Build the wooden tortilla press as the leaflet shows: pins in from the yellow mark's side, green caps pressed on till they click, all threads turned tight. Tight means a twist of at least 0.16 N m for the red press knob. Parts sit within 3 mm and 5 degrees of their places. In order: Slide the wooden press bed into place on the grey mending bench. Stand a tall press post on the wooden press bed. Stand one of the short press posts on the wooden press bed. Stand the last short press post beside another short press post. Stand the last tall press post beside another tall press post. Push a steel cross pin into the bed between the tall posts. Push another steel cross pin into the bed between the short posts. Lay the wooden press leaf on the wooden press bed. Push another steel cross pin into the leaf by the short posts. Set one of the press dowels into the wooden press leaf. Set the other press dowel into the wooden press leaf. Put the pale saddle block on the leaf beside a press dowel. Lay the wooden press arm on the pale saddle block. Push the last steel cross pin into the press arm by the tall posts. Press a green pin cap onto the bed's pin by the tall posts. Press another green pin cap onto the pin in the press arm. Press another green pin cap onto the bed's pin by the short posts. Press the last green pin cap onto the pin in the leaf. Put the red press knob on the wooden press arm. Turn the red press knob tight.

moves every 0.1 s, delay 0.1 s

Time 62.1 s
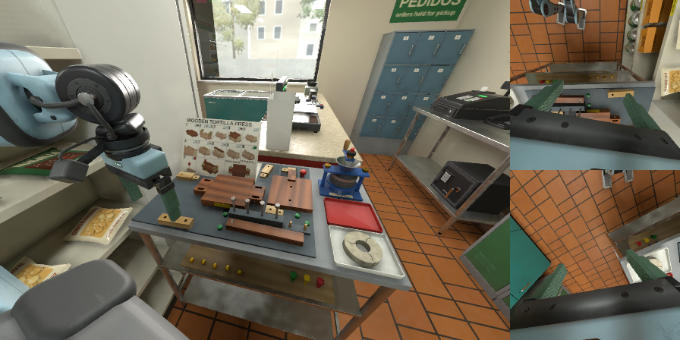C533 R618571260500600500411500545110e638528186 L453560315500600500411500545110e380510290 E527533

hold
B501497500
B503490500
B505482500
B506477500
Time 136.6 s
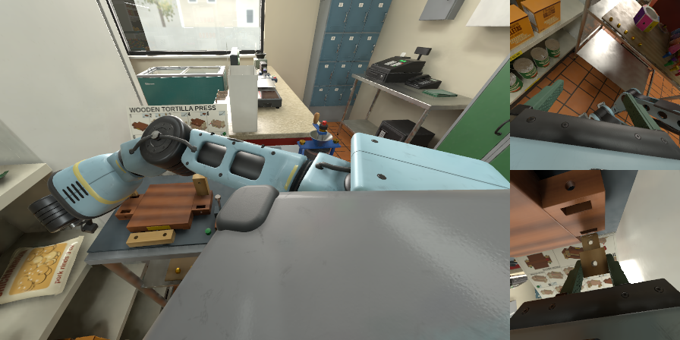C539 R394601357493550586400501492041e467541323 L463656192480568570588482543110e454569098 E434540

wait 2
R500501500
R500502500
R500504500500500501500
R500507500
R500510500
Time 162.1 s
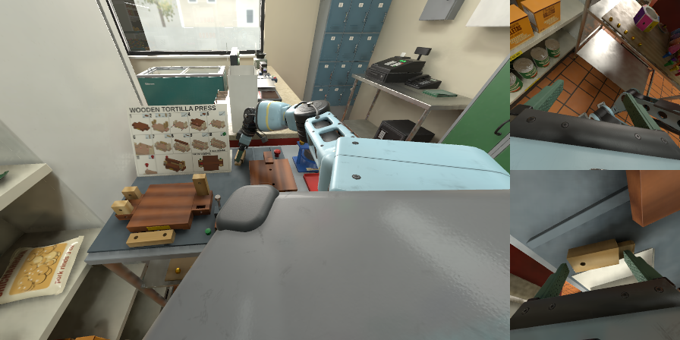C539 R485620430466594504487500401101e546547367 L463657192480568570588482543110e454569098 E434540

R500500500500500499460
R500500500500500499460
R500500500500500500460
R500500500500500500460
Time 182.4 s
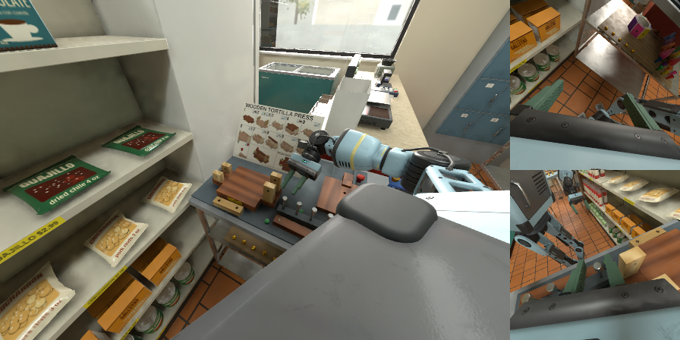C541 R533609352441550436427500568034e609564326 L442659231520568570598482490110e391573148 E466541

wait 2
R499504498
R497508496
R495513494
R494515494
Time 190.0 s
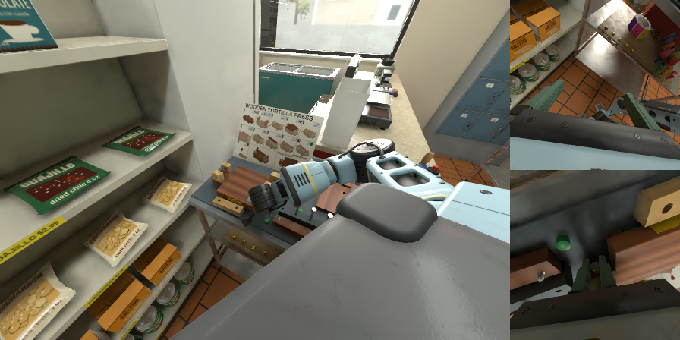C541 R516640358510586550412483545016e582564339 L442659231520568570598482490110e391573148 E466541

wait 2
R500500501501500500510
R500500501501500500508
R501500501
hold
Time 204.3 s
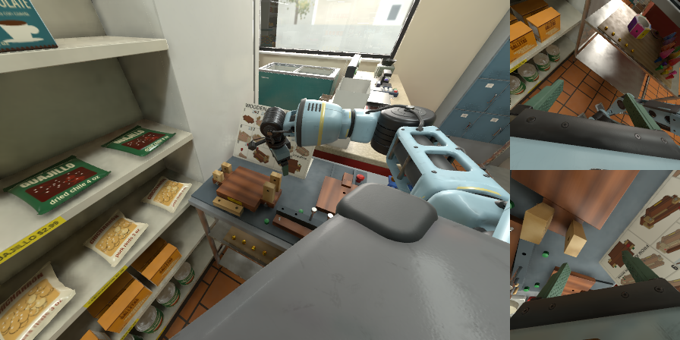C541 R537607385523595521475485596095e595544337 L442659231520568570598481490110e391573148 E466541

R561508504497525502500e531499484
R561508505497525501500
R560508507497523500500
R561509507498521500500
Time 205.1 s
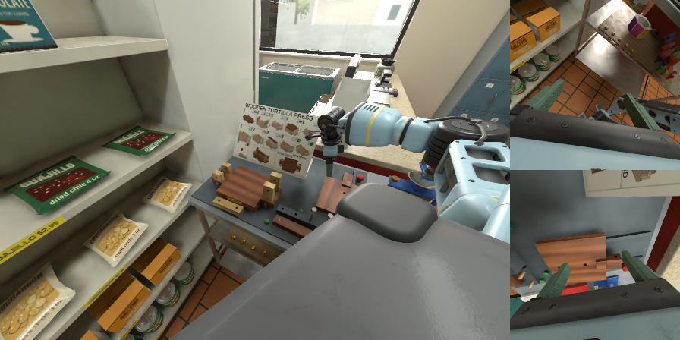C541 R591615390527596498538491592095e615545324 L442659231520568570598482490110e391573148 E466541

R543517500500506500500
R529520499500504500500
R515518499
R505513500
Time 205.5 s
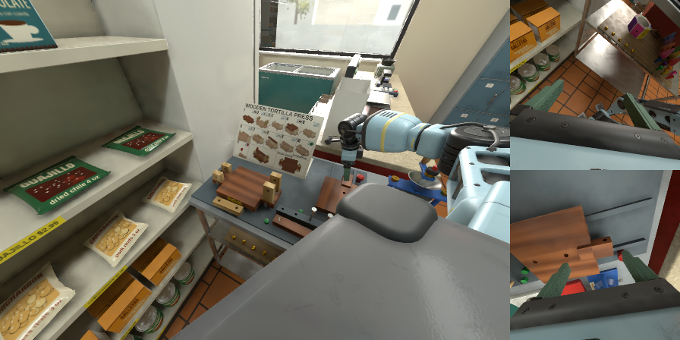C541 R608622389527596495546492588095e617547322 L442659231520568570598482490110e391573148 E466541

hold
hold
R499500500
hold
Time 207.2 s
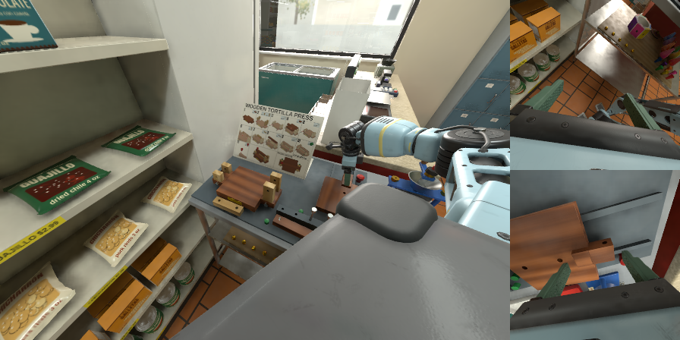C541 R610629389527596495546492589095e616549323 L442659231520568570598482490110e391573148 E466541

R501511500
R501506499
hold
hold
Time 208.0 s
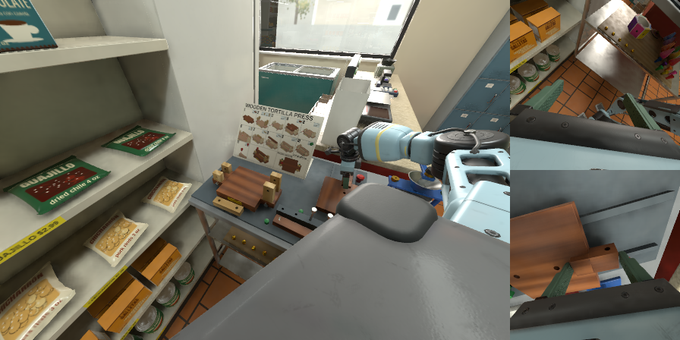C541 R610633389528596496546491589079e616549324 L442659231520568570598482490110e391573148 E466541

R500500500499500500490
R501500500499500500490
R501500500499500500490
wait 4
R500498500
R500495500
R500491500500500501500
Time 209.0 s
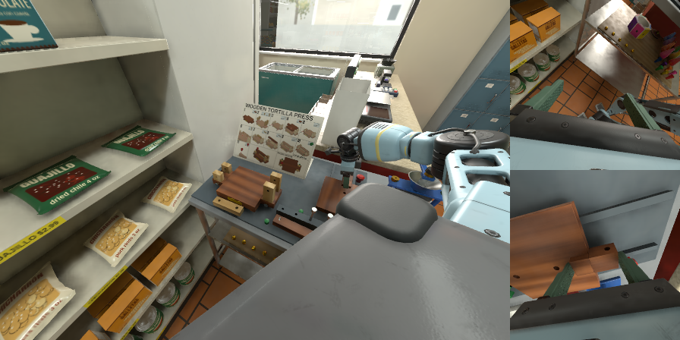C541 R610633389528596496546491589079e616549323 L442659231520568570598482490110e391573148 E466541

R498486499
R492481499497498502500
R484477499495495504500
R474479500493491507500
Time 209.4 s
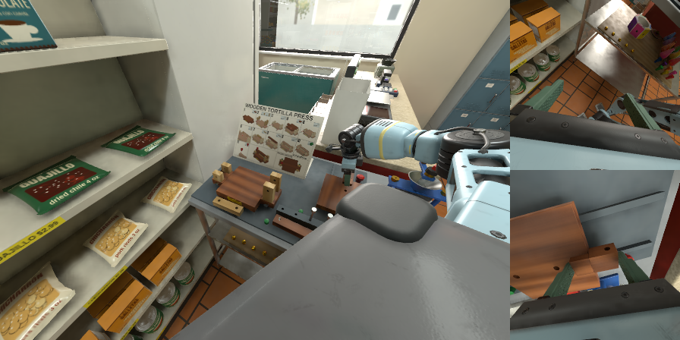C541 R608627389527596496543492590079e617547322 L442659231520568570598482490110e391573148 E466541

R467483500491488509500e489495510
R461485500491488509500
R458485501493490508500
R456487501494490506500
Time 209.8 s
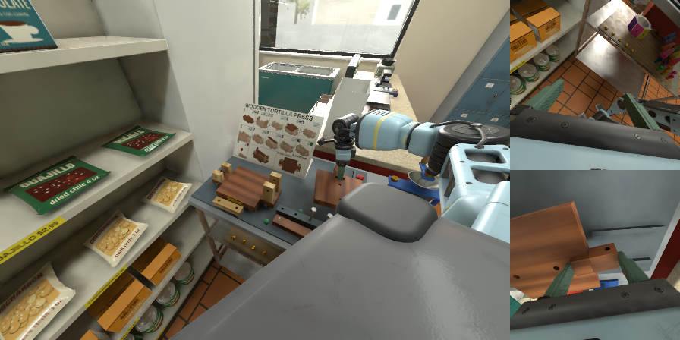C541 R595621390517598491530504595079e613546326 L442659231520568570598482490110e391573148 E466541

R456486502494489506500
R458487502494487506500
R459487503495485506500
R459488504494485506500
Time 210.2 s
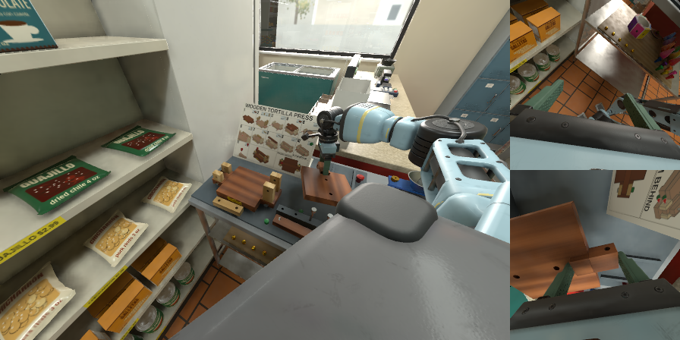C541 R574615391510599486508513599079e604546332 L442660231520568570598482490110e391573148 E466541

R458488504495486506500
R457487504496486505500
R458487504497485503500e471495513
R458488504498484503500e471494511
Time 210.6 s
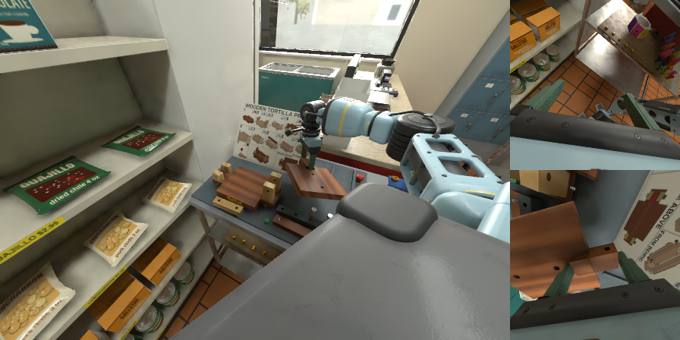C541 R556611393506599484485517597079e592545338 L442659231520568570598482490110e391573148 E466541

R459488505498482503500
R458488506499481503500
R457489506500481502500
R456489507502482501500
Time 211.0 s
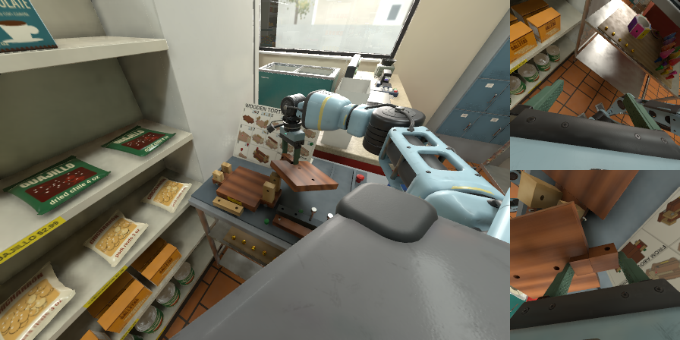C541 R537607396505599486457515589079e579544343 L442659231520568570598482490110e391573148 E466541

R457489506503483500500
R457491505504485499500
R458491504504486498500
R456490503504487498500
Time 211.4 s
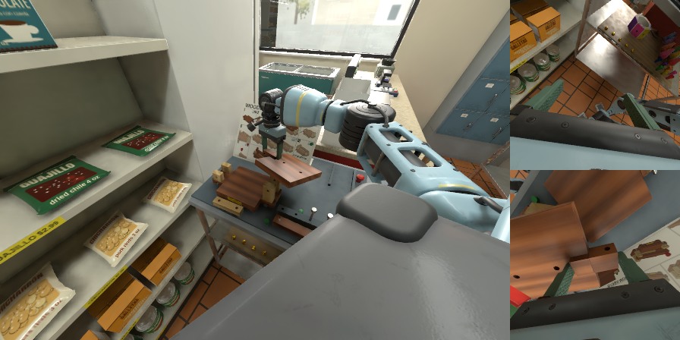C541 R518603399507600495435508576079e564543345 L442659231520568570598482490110e391573148 E466541

R456490502505488498500
R456490501505490497500
R456491501505490497500
R456493499504491497500
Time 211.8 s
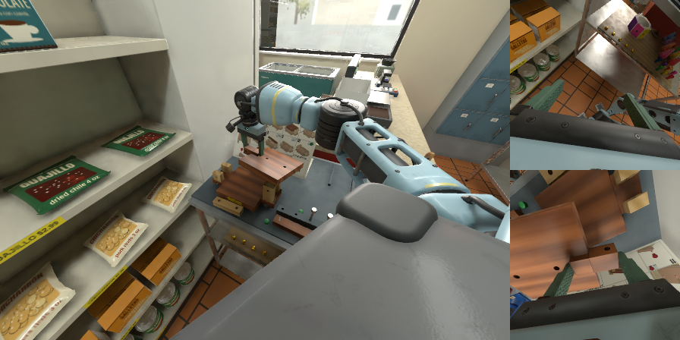C541 R498599401509599506423503564079e547541344 L442659231520568570598482490110e391573148 E466541

R457496497504492497500
R459502494505493497500
R463509493505493497500
R469518493504493497500
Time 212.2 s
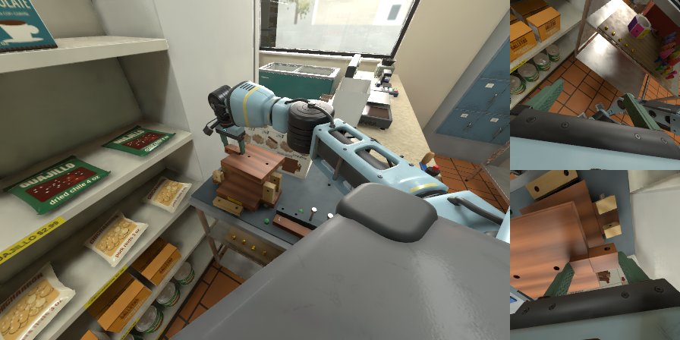C541 R479600400509598516415499553079e530542339 L442659231520568570598482490110e391573148 E466541

R477524494504494496500
R491527494503496497500
R502525494501498497500
R508519495
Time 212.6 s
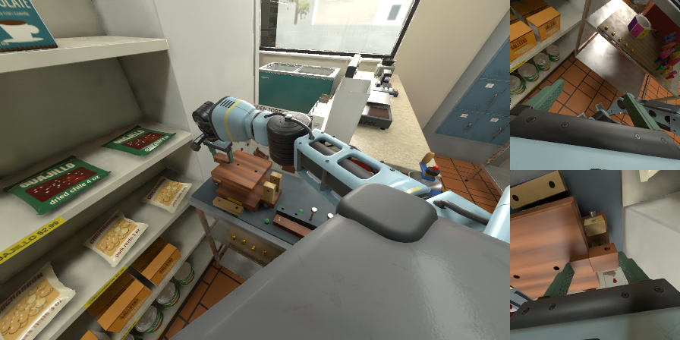C541 R471611398510597523411498546079e526548337 L442659231520568570598481490110e391573148 E466541

R505511496499500498500
R503504497
hold
R501498498499500497500
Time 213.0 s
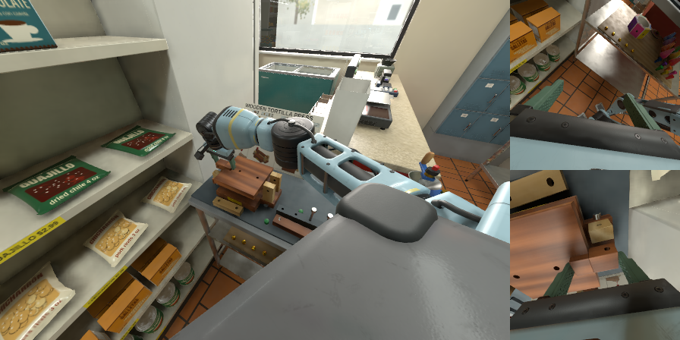C541 R472616397510597523411498546079e527550338 L442659231520568570598482490110e391573148 E466541

R501497499500500497500
hold
R502497499
hold
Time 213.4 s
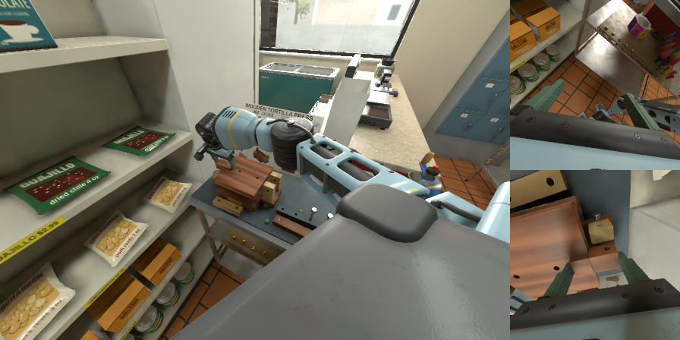C541 R472616397511597524411499546079e527550338 L442659231520568570598482490110e391573148 E466541

hold
R501498498499500497500
hold
hold
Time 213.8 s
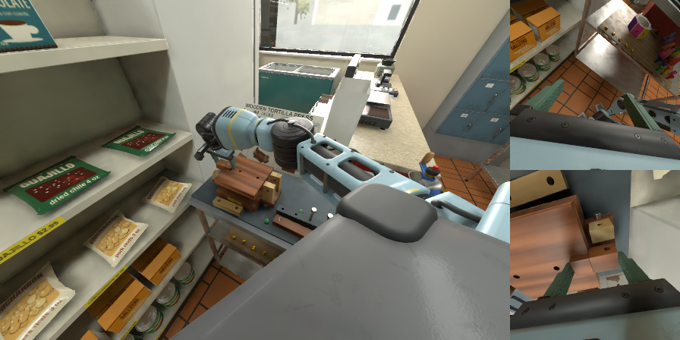C541 R472616397511597524411499546079e527550337 L442659231520568570598482490110e391573148 E466541

hold
R502499498
R502501498500499497500
R501502498
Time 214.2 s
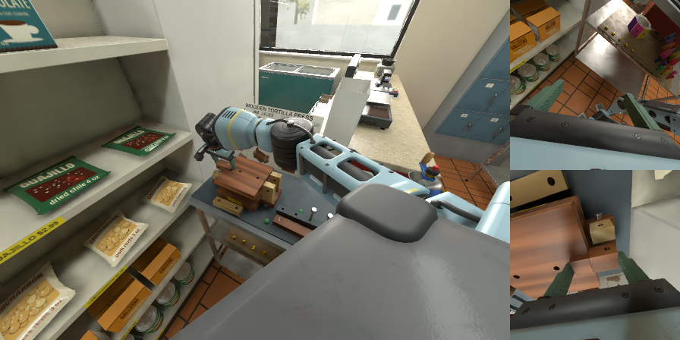C541 R473617397512596524411500546079e527550337 L442659231520568570598482490110e391573148 E466541

R501503498
R501502498
R501502498
hold
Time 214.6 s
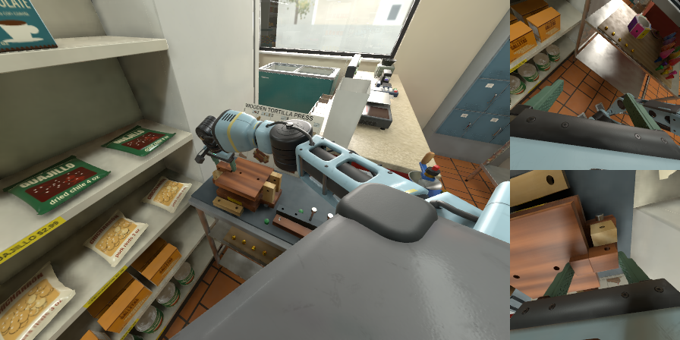C541 R473619396512596524411500545079e526551337 L442659231520568570598482490110e391573148 E466541

hold
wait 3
R502497498
R502497497
hold
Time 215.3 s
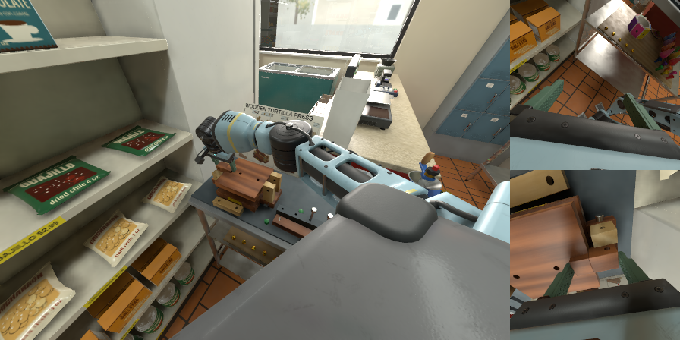C541 R473619396512596524411500545079e527551337 L442659231520568570598482490110e391573148 E466541

hold
hold
R501501499
R501506498
R501511498
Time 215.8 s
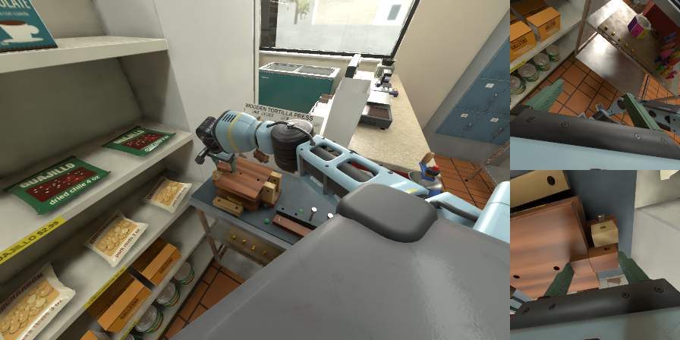C541 R473620396512596524411500545079e527552337 L442659231520568570598482490110e391573148 E466541

R501512499
R501510499
R501507498
hold
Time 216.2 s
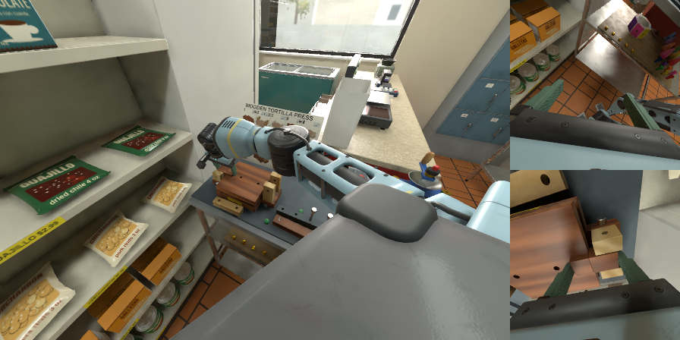C541 R473626396512596524411500545079e526555336 L442659231520568570598481490110e391573148 E466541

R501499498
hold
hold
R501500499500500500512
hold
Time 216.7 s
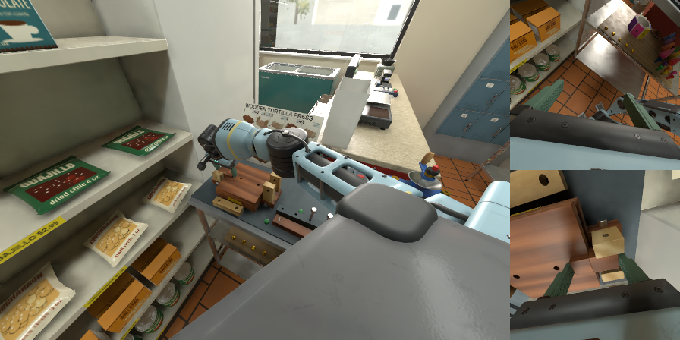C541 R473627396512596524411500545079e526555336 L442659231520568570598482490110e391573148 E466541

R501501499
hold
hold
hold
R500498500
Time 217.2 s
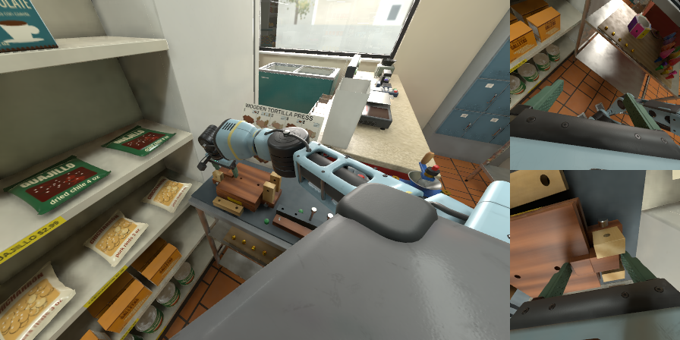C541 R473627396512596524411500545091e526556336 L442660231520568570598481490110e391573148 E466541

R500495500
R501490500
R502486498
R508480494497499500500
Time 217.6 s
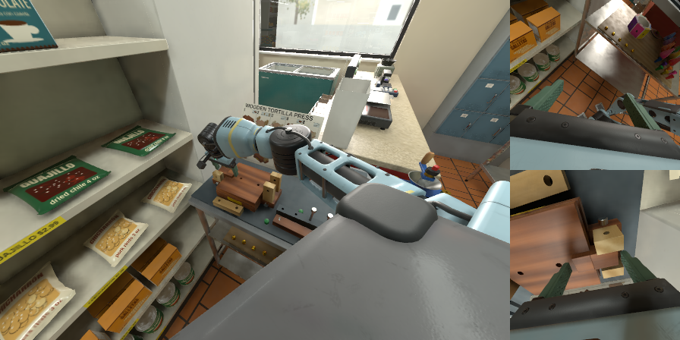C541 R474623395512596524411500545091e528553338 L442659231520568570598481490110e391573148 E466541

R516476489493498501500
R528476482488498503500
R538479474483497504500
R545481470481496505500e559489510
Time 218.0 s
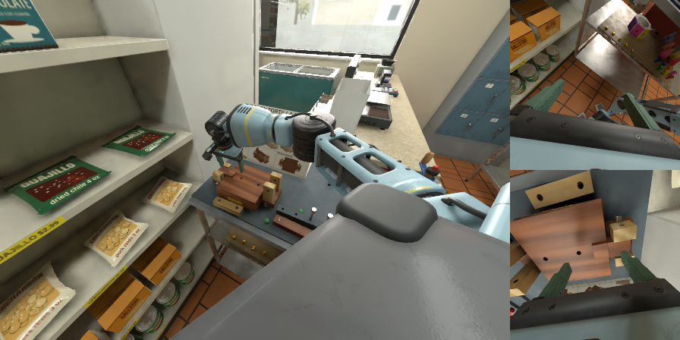C541 R485613387508599508409504542091e546547344 L442660231520568570598481490110e391573148 E466541

R548483468481496505460e560492505
R549486468483497505460e559496501
R550489468485498504460
R550491469486498504465
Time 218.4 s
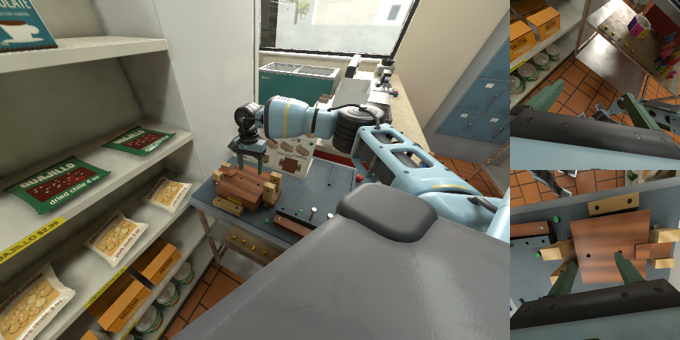C541 R506607373501599484407507536055e572545344 L442659231521568570598481490110e391573148 E466541

R550492469486497505500
R551495467483497506500
R551495466480496507500
R551495465477496509500
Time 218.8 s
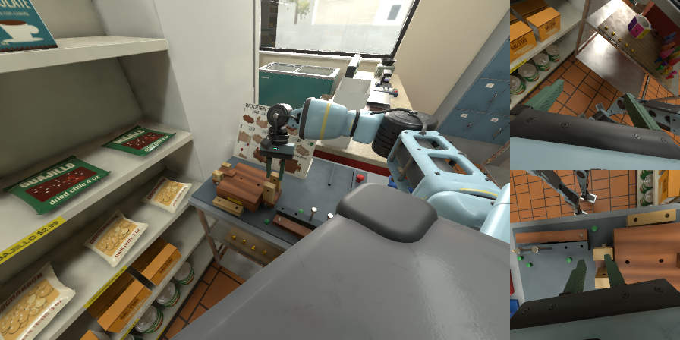C541 R528604359494592460405507530034e595546337 L442659231520568570598482490110e391573148 E466541

R550495466475496510500
R549498467475496510500e533502479
R546501468478496510500
R536508474484497507500
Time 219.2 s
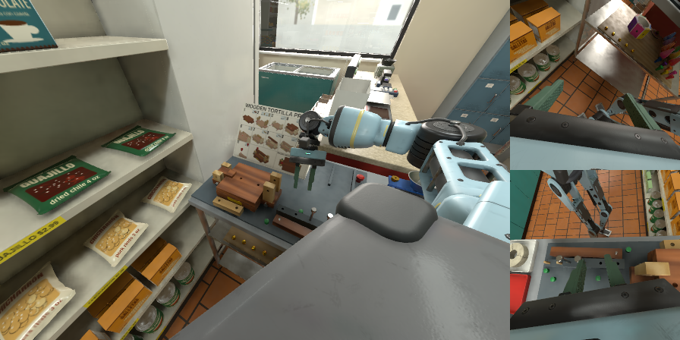C541 R549603345484571431403501523034e610548328 L442659231520568570598482490110e391573148 E466541

R523514481491499504500
R511514489
R503512495499500500500
hold
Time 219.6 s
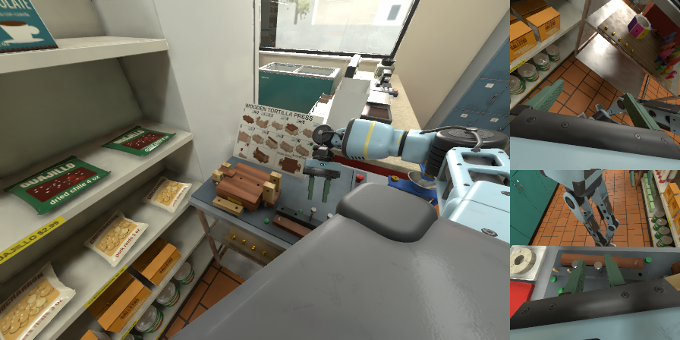C541 R556609339482564425403499522034e614549325 L442660231520568570598481490110e391573148 E466541

hold
R500500501
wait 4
R499500501
hold
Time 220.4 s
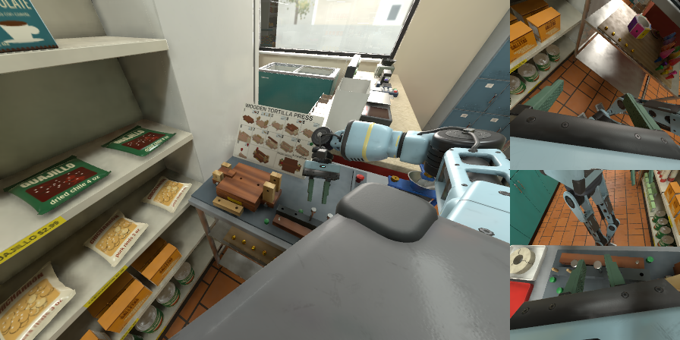C541 R555609339483564425402499522034e614549325 L442660231520568570598482490110e391573148 E466541

R499500501
hold
hold
hold
R500504498
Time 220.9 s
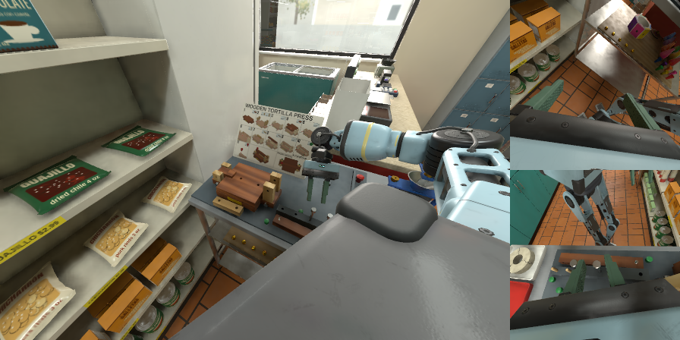C541 R555609340483564425402499522034e613549326 L442660231520568570598482490110e391573148 E466541

R500509496
R499514494
R499516493
R499514494
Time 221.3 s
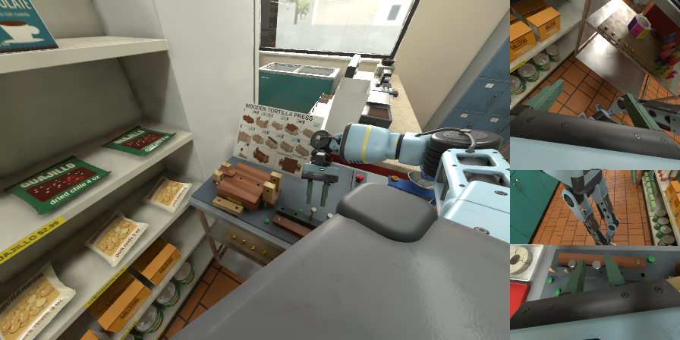C541 R555614338483564425403499522034e613551325 L442660231520568570598482490110e391573148 E466541

R499510495
R499505497
hold
R500500500499500500500
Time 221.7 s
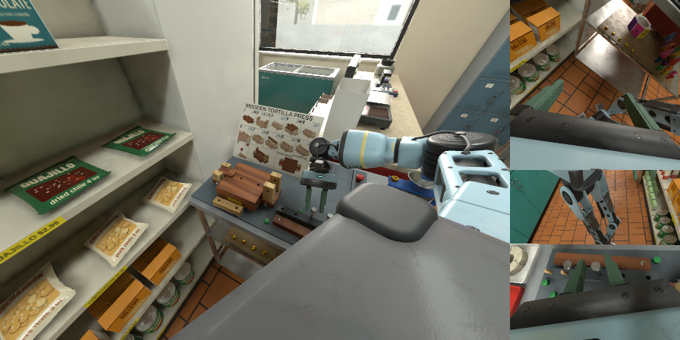C541 R554617336483564425402499522034e613551325 L442660231520568570598482490110e391573148 E466541

R500500500499500500466
hold
hold
hold
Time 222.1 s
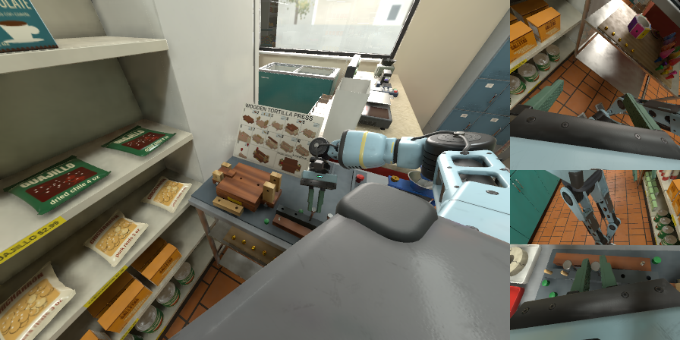C541 R554617336483564425402500522017e613551326 L442660231520568570598482490110e391573148 E466541

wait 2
R500496500
R500490500
R500483500
R500477500
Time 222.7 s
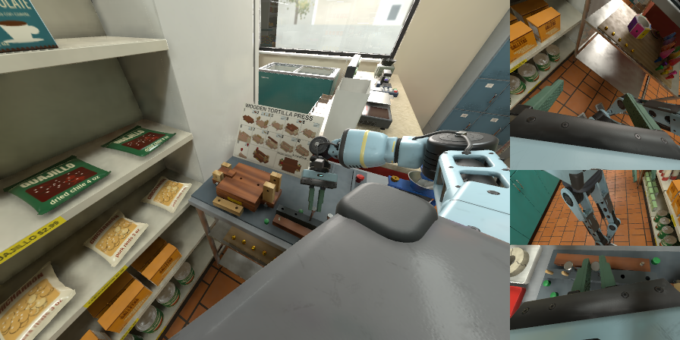C541 R554614336483564425402500522016e614550325 L442660231520568570598482490110e391573148 E466541

R500474501
R499474500
R491477499502500499500
R480482499506501498500
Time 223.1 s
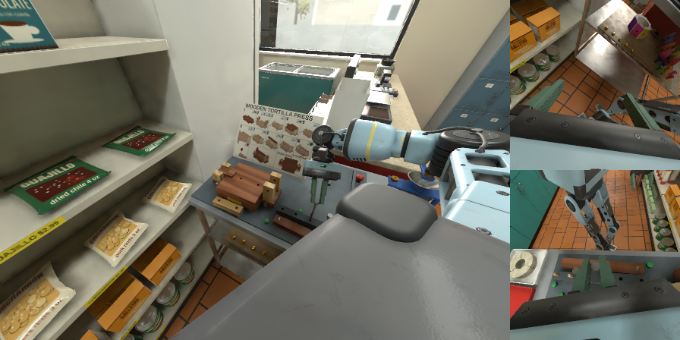C541 R554603336483564425403500522016e616548324 L442660231520568570598482490110e391573148 E466541

R464488500511501495500
R451494500516502493500e480495517
R443499503521503492500e471494522
R441503506523504492500e464495524
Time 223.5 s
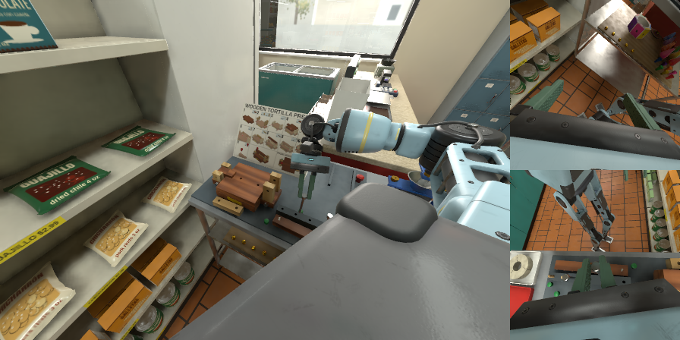C541 R537599336488579440403504525016e607546330 L442659230520568570598481490110e391573148 E466541

R441507509522505493500
R441511512521505493500
R441512513520504494500
R440513514521504495500
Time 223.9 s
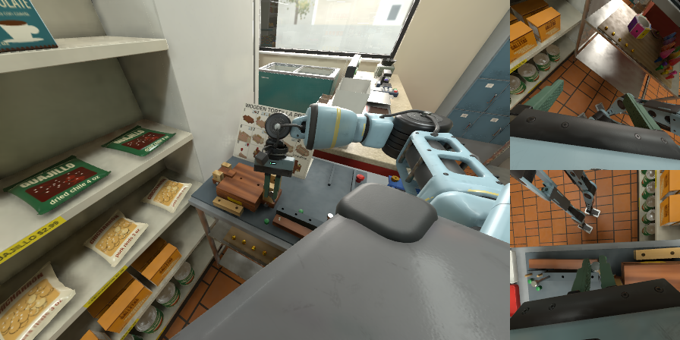C541 R510602340495595470405505532016e585545341 L442659231520568570598482490110e391573148 E466541

R442514516524505494500e436494513
R443514517527506493500
R443514517530506493500
R442517517532506493500
